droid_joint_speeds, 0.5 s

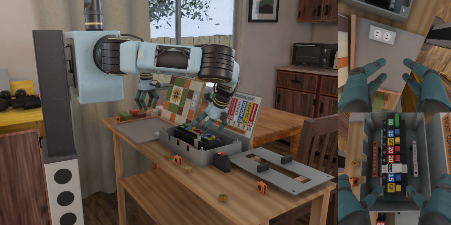R joints 87 43 -108 96 -71 52 -144, 468 -90 108, -6 45 -89, 99 12 0, 112, tips 19 -92 115, 19 92 115, -19 34 131, -19 -33 131. L joints 78 79 -93 138 -102 82 -98, 326 254 146, 0 0 -100, -93 -37 0, 35, tips 19 25 131, 19 -26 131, -19 -25 131, -19 25 131. Torso joints 747. Base. Camera -147 -1078 497, 39 88 -26, 91 -41 -2

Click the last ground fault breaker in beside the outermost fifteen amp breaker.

[-0.10, -0.04, -0.02, -0.08, -0.03, -0.07, -0.05, 0.00, 0.000, 0.000, 0.000, 0.000, 0.000, 0.000, 0.000, 0.000, 0.000, 0.000, 0.000, 0.000, 0.00, 0.00, 0.00, 0.00, 0.00, 0.00, 0.00, 0.69, 0.000, 0.000, 0.000, 0.000, 0.000, 0.000, 0.000, 0.000, 0.000, 0.000, 0.000, 0.000, 0.000, 0.000, 0.000, 0.000]
